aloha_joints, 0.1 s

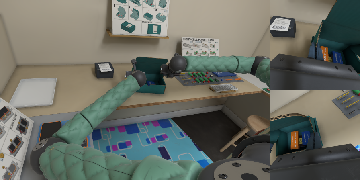R joints 77 55 -86 125 -146 96 -81, 746 -286 136, 62 -36 -70, -51 -86 -2, 2. L joints 55 24 -68 106 8 -55 56, 856 -112 116, 82 -43 -36, -46 -89 1, 2. Torso joints 607. Base. Camera 123 426 600, 65 -51 -56, -54 -83 13
[0.959, 0.427, -1.179, 1.856, 0.146, -0.966, 0.977, 0.02, 1.347, 0.964, -1.503, 2.187, -2.542, 1.676, -1.406, 0.02, 0.607, 0.000, 0.000, 0.000]

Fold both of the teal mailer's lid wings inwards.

[0.952, 0.426, -1.175, 1.858, 0.124, -0.957, 0.985, 0.00, 1.349, 0.967, -1.499, 2.187, -2.528, 1.673, -1.410, 0.00, 0.608, 0.000, 0.000, 0.000]
